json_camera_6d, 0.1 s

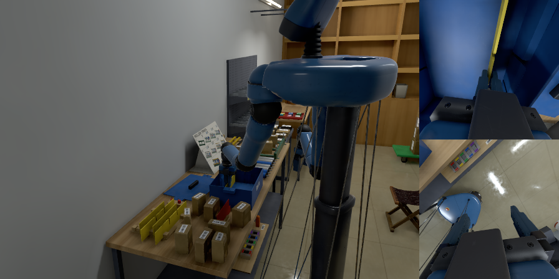R 541 159 1830, 2 93 37, 74 -27 62, 94. L 107 265 1814, 3 96 29, -94 -7 33, 10. Base. Camera 1700, -2 -95 -30
{"right": {"position": [0.541, 0.159, 1.830], "rotation": [-0.675, -0.257, 0.692, 0.738, -0.267, 0.620], "gripper": 0.094}, "left": {"position": [0.107, 0.265, 1.814], "rotation": [-0.340, 0.281, -0.898, -0.940, -0.075, 0.332], "gripper": 0.010}, "base": [0.000, 0.000, 0.000]}

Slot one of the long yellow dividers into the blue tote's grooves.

{"right": {"position": [0.541, 0.159, 1.831], "rotation": [-0.675, -0.257, 0.692, 0.738, -0.266, 0.621], "gripper": 0.094}, "left": {"position": [0.108, 0.265, 1.814], "rotation": [-0.340, 0.281, -0.897, -0.940, -0.075, 0.332], "gripper": 0.015}, "base": [0.000, 0.000, 0.000]}
